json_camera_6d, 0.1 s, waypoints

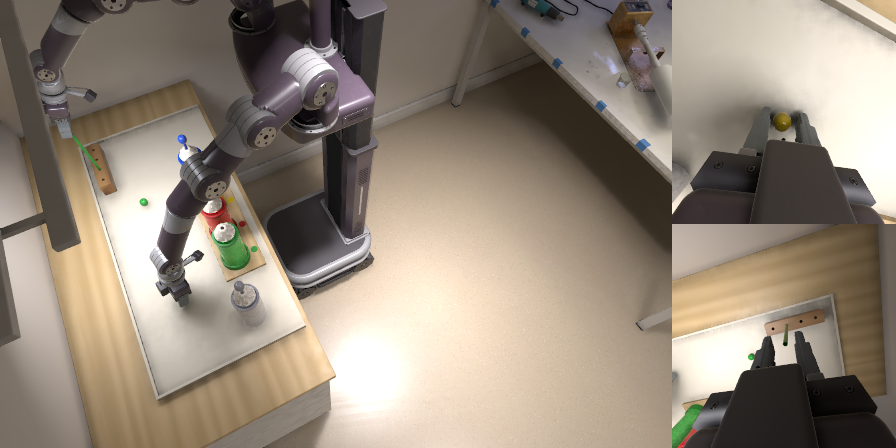R -787 -276 1318, -25 54 80, -38 -82 43, 31. L -460 212 1331, -13 55 82, -63 -69 36, 38. Base. Camera 2101, 0 -47 -88
{"right": {"position": [-0.787, -0.276, 1.318], "rotation": [-0.890, 0.200, -0.410, -0.382, -0.817, 0.431], "gripper": 0.031}, "left": {"position": [-0.460, 0.212, 1.331], "rotation": [-0.769, 0.466, -0.438, -0.625, -0.691, 0.363], "gripper": 0.038}, "base": [0.000, 0.000, 0.000]}

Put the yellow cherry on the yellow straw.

{"right": {"position": [-0.788, -0.277, 1.318], "rotation": [-0.890, 0.200, -0.409, -0.382, -0.817, 0.432], "gripper": 0.031}, "left": {"position": [-0.460, 0.212, 1.330], "rotation": [-0.769, 0.465, -0.439, -0.625, -0.691, 0.363], "gripper": 0.019}, "base": [0.000, 0.000, 0.000]}
